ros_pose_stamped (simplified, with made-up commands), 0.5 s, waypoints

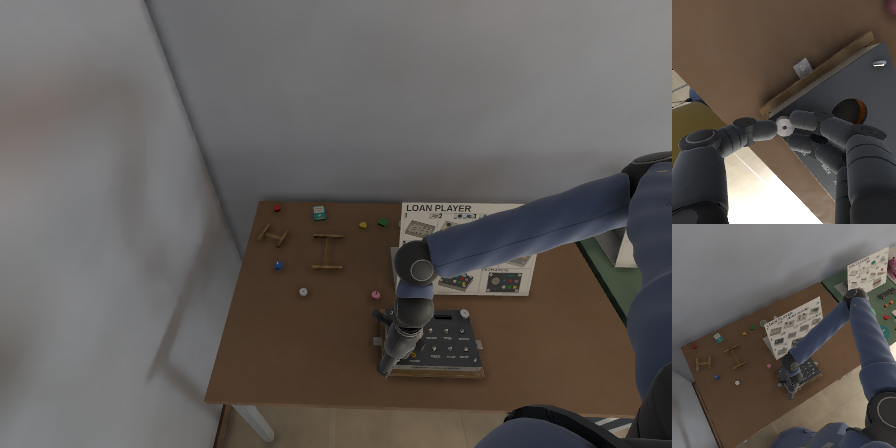R 405 -248 62, 0 0 -100, 59 -81 -1, 12, tips 0 -19 159, 15 16 160, -15 15 160. Base. Camera 133 -26 923, 66 -15 -74, -23 -97 0
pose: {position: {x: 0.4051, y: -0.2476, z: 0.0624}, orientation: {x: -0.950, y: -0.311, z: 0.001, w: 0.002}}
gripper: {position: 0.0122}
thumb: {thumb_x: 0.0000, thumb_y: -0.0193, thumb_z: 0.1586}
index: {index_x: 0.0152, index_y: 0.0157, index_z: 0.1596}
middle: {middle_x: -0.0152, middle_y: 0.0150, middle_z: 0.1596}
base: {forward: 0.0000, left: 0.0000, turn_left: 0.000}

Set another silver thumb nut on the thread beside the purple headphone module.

pose: {position: {x: 0.4062, y: -0.2473, z: 0.0617}, orientation: {x: -0.905, y: -0.426, z: -0.002, w: 0.002}}
gripper: {position: 0.0233}
thumb: {thumb_x: 0.0000, thumb_y: -0.0255, thumb_z: 0.1584}
index: {index_x: 0.0152, index_y: 0.0206, index_z: 0.1597}
middle: {middle_x: -0.0152, middle_y: 0.0202, middle_z: 0.1597}
